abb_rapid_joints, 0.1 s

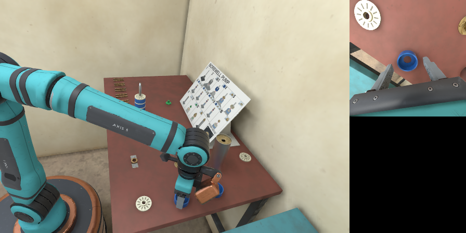R joints 10 2 104 0 74 9, 664 -110 40, 0 0 -100, 33 94 0, 73. Camera 559 -475 624, 9 81 -58, 99 -4 11
MoveAbsJ [10.4,2.4,103.5,0.0,73.8,9.1], vmax, fine, tool0;
g_MoveTo 73.1;

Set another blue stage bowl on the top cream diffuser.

MoveAbsJ [10.3,2.6,105.0,0.0,72.1,9.1], vmax, fine, tool0;
